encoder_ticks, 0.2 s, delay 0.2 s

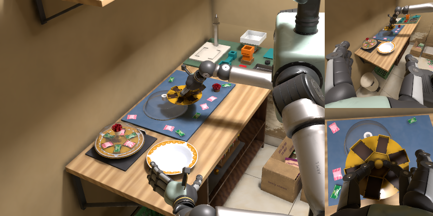R joints -9 20 14 106 -6 -64 115, 532 -489 133, 55 -35 -76, -42 -90 12, 17, tips 0 -19 145, 23 86 140, 0 16 147, -23 86 140. L joints -35 59 34 112 -58 44 105, 403 310 351, 34 -91 -22, -91 -26 -32, 126, tips 0 76 145, 23 -74 147, 0 -74 147, -23 -74 147. Torso joints 887. Camera 170 1180 1230, 23 -79 -57, -97 -22 -8
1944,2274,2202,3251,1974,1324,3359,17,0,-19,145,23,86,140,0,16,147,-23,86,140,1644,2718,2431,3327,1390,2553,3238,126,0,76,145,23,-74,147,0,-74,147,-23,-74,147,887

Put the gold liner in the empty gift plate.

1898,2253,2103,3342,1960,1331,3319,2,0,-13,143,23,86,140,0,9,144,-23,86,140,1644,2718,2431,3327,1391,2553,3238,126,0,76,145,23,-74,147,0,-74,147,-23,-74,147,887
